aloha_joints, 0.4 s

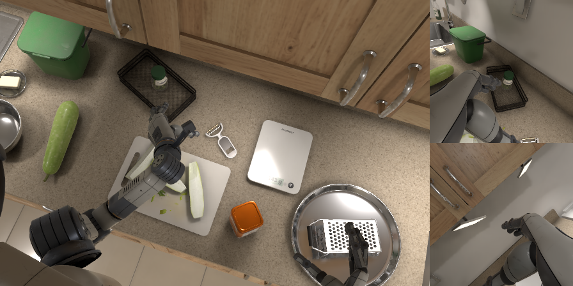R joints 29 26 -8 107 -98 53 -135, 498 -48 457, -1 99 -14, 99 3 13, 96, tips 15 -12 123, 21 106 124, 4 106 125, -13 107 122, -28 104 102. L joints -3 10 11 124 145 91 -73, 391 407 232, 63 25 -73, 37 -93 0, 96, tips 15 12 123, 22 -106 124, 4 -106 125, -13 -107 122, -28 -104 102. Torso joints 818. Camera 231 -29 1281, 19 30 -93, 89 -46 4
[-0.049, 0.178, 0.190, 2.157, 2.526, 1.597, -1.268, 1.00, 0.015, 0.012, 0.123, 0.022, -0.106, 0.124, 0.004, -0.106, 0.125, -0.013, -0.107, 0.122, -0.028, -0.104, 0.102, 0.500, 0.459, -0.136, 1.866, -1.706, 0.919, -2.356, 1.00, 0.015, -0.012, 0.123, 0.021, 0.106, 0.124, 0.004, 0.106, 0.125, -0.013, 0.107, 0.122, -0.028, 0.104, 0.102, 0.818]

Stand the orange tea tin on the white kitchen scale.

[-0.151, 0.208, -0.136, 2.219, 2.452, 1.642, -1.110, 1.00, 0.015, 0.012, 0.123, 0.022, -0.106, 0.124, 0.004, -0.106, 0.125, -0.013, -0.107, 0.122, -0.028, -0.104, 0.103, 0.499, 0.459, -0.136, 1.867, -1.707, 0.918, -2.357, 1.00, 0.015, -0.012, 0.123, 0.021, 0.106, 0.124, 0.004, 0.106, 0.125, -0.013, 0.107, 0.122, -0.028, 0.104, 0.102, 0.819]
